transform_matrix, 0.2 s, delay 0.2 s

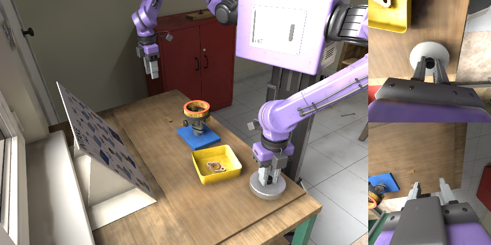R 419 -365 194, 0 0 -100, -27 -96 0, 50. L 490 228 50, 0 0 -100, -86 51 0, 23. Base. Camera 1010 465 606, -56 -62 -55, -71 70 -6
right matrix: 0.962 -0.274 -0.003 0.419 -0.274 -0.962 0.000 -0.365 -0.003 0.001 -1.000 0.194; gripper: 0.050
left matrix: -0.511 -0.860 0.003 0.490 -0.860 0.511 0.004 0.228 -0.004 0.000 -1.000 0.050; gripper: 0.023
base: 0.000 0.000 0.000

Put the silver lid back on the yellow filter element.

right matrix: 0.962 -0.274 -0.003 0.419 -0.274 -0.962 0.000 -0.366 -0.003 0.001 -1.000 0.194
left matrix: -0.511 -0.860 0.001 0.484 -0.860 0.511 0.003 0.181 -0.004 0.000 -1.000 0.106; gripper: 0.000
